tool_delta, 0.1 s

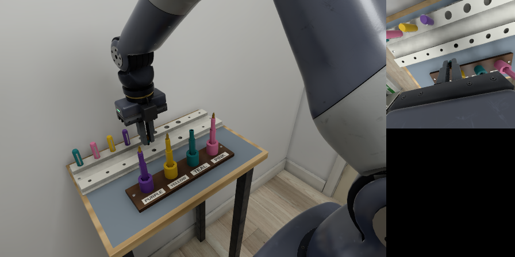R -130 367 490, -1 100 1, 79 0 62, 9. Base. Camera 434, -2 57 82, 100 3 0

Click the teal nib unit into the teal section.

R469530469500499500492 B500500500
